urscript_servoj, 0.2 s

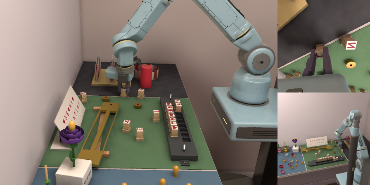R joints 0 41 9 104 -38 50 -59, 561 17 31, -6 -19 -98, -95 31 -1, 18. Torso joints 465. Camera 559 1168 540, -4 -91 -41, -100 2 4
servoj([0.0054, 0.7150, 0.1563, 1.8066, -0.6558, 0.8770, -1.0379])
rq_move(191)
set_torso([0.465])

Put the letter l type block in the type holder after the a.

servoj([0.0091, 0.6826, 0.1632, 1.8021, -0.6509, 0.9200, -1.0599])
rq_move(216)
